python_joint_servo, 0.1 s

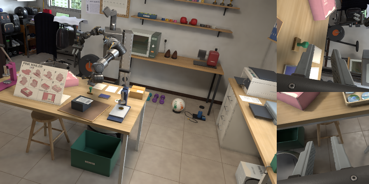R joints 71 72 -88 122 -29 8 64, 462 -242 178, 28 76 -59, 95 -32 3, 29. L joints 45 105 -84 79 -51 84 -110, 237 609 223, 32 -86 -40, -24 -49 84, 30. Torso joints 723. Base. Camera 151 2259 914, -18 -89 -42, -98 14 13
right.servo_j([1.235, 1.254, -1.539, 2.130, -0.513, 0.143, 1.117])
right.gripper.move(0.029)
left.servo_j([0.793, 1.840, -1.475, 1.376, -0.893, 1.460, -1.920])
left.gripper.move(0.030)
torso.move(0.723)
base.move(0.000, 0.000, 0.000)

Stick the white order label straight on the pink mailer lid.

right.servo_j([1.231, 1.253, -1.540, 2.127, -0.510, 0.143, 1.113])
left.servo_j([0.454, 1.774, -1.351, 1.163, -0.709, 1.683, -1.747])
torso.move(0.725)
